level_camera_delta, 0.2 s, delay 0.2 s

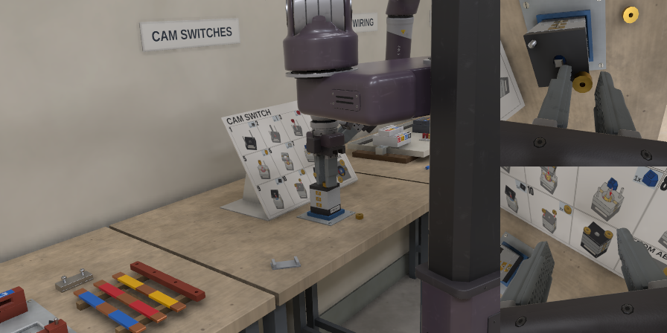R 227 306 1402, -74 67 7, 9 -1 100, 66. L 165 362 1201, 0 100 -1, 50 0 -87, 27. Base. Camera 466, -2 25 97, 100 8 0

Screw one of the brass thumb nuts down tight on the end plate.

R500500500500500500500 L500499500500438500473 B500500500
